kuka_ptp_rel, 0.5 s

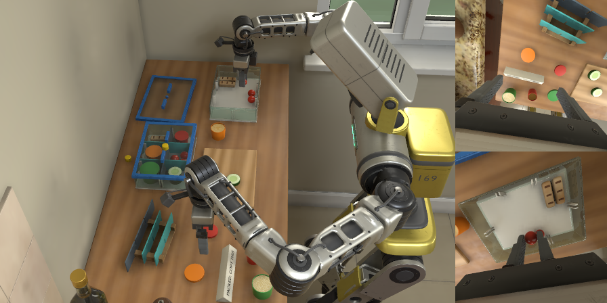R joints 76 78 -73 91 -93 93 20, 416 -463 87, 0 0 -100, -12 -99 0, 24. L joints 97 46 -84 94 96 -101 49, 469 223 173, 0 0 -100, 0 -100 0, 110. Torso joints 402. Base. Camera 337 1045 1305, 6 -69 -72, -100 -7 -2

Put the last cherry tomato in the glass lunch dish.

R: PTP_REL {A1 -5.18, A2 -0.35, A3 -2.78, A4 -0.50, A5 -1.31, A6 -7.83, A7 0.02}
R: GRIP(22.1)
